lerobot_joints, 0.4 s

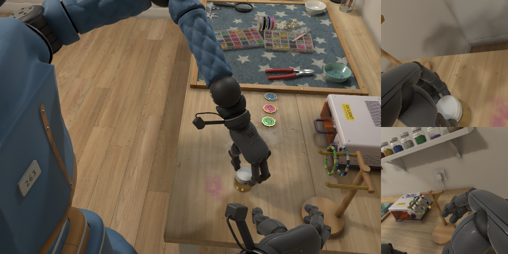R joints 63 36 -40 96 71 -54 57, 644 -98 220, -3 82 -57, 100 4 0, 72, tips 17 3 123, 28 91 125, 6 91 125, -13 40 67. L joints 115 30 -130 96 80 -23 32, 600 113 55, 0 0 -100, -73 68 0, 35, tips 17 -21 123, 26 -72 124, 6 -72 123, -14 -43 57. Torso joints 255. Camera 511 -411 742, -7 70 -71, 100 9 -1
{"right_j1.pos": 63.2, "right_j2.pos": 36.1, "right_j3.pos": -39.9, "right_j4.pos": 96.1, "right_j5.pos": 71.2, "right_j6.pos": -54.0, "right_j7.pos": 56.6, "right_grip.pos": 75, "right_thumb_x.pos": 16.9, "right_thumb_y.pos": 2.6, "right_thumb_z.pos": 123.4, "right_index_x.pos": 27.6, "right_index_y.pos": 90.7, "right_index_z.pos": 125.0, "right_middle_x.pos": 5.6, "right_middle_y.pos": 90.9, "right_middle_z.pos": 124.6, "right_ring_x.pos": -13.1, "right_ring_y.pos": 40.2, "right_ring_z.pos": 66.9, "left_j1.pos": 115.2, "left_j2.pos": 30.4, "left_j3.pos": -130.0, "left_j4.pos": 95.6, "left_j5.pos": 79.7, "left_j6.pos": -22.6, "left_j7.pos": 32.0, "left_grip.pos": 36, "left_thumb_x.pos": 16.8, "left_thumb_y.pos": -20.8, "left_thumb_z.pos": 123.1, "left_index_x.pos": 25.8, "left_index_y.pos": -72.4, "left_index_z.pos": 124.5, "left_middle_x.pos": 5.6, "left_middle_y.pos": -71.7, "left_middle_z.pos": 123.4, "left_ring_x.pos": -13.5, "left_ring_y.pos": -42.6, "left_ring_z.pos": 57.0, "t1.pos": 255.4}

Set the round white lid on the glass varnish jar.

{"right_j1.pos": 63.2, "right_j2.pos": 36.1, "right_j3.pos": -39.9, "right_j4.pos": 96.1, "right_j5.pos": 71.2, "right_j6.pos": -54.1, "right_j7.pos": 56.6, "right_grip.pos": 74, "right_thumb_x.pos": 17.0, "right_thumb_y.pos": 2.5, "right_thumb_z.pos": 124.1, "right_index_x.pos": 27.4, "right_index_y.pos": 90.3, "right_index_z.pos": 124.9, "right_middle_x.pos": 5.6, "right_middle_y.pos": 91.1, "right_middle_z.pos": 124.6, "right_ring_x.pos": -13.1, "right_ring_y.pos": 40.2, "right_ring_z.pos": 67.0, "left_j1.pos": 103.7, "left_j2.pos": 34.7, "left_j3.pos": -113.9, "left_j4.pos": 87.6, "left_j5.pos": 105.3, "left_j6.pos": -32.2, "left_j7.pos": -17.3, "left_grip.pos": 21, "left_thumb_x.pos": 20.2, "left_thumb_y.pos": -51.8, "left_thumb_z.pos": 113.6, "left_index_x.pos": 24.9, "left_index_y.pos": -56.1, "left_index_z.pos": 120.2, "left_middle_x.pos": 5.6, "left_middle_y.pos": -56.7, "left_middle_z.pos": 118.4, "left_ring_x.pos": -13.4, "left_ring_y.pos": -42.4, "left_ring_z.pos": 57.2, "t1.pos": 254.6}
